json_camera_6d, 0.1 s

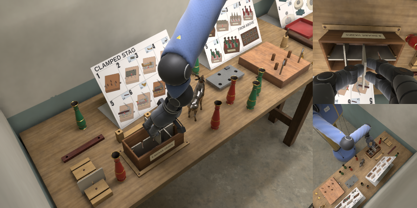R 1 91 1045, -26 46 85, -80 39 -45, 0, tips 0 -12 176, 15 9 178, -15 10 177. Base. Camera 1748, -5 -71 -70
{"arm": {"position": [0.001, 0.091, 1.045], "rotation": [0.537, 0.801, -0.266, -0.803, 0.388, -0.452], "gripper": 0.000, "thumb": [0.000, -0.012, 0.176], "index": [0.015, 0.009, 0.178], "middle": [-0.015, 0.010, 0.177]}, "base": [0.000, 0.000, 0.000]}

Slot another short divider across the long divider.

{"arm": {"position": [0.003, 0.106, 1.060], "rotation": [0.537, 0.801, -0.266, -0.803, 0.387, -0.454], "gripper": 0.000, "thumb": [0.000, -0.001, 0.170], "index": [0.015, 0.001, 0.174], "middle": [-0.015, 0.003, 0.174]}, "base": [0.000, 0.000, 0.000]}
